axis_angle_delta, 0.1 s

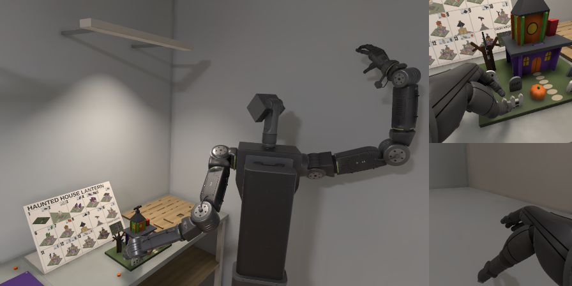R 126 -361 960, 96 28 -6, -8 45 89, 81, tips 13 -10 103, 18 89 104, 3 90 105, -11 90 102, -24 88 86. L -96 544 49, 52 -17 -84, -37 -93 -4, 6, tips 13 -26 105, 13 -53 105, 6 -37 58, -8 -34 52, -18 -34 46. Base. Camera -1123 108 818, 97 11 -21, 12 -99 6

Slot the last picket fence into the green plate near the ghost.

right position: 0.0 0.0 0.0; rotation: -0.18 0.97 0.14 0.1; index: 0.0 0.0 0.0; middle: 0.0 0.0 0.0; ring: 0.0 0.0 0.0; little: 0.0 0.0 0.0
left position: -0.7 0.1 4.2; rotation: 0.33 -0.85 -0.40 0.1; gripper: 1.4; thumb: 0.0 0.7 -0.1; index: 0.0 -0.8 0.0; middle: 0.0 0.0 0.1; ring: 0.0 0.0 0.1; little: 0.0 0.0 0.1
base: 0.0 0.0 0.0
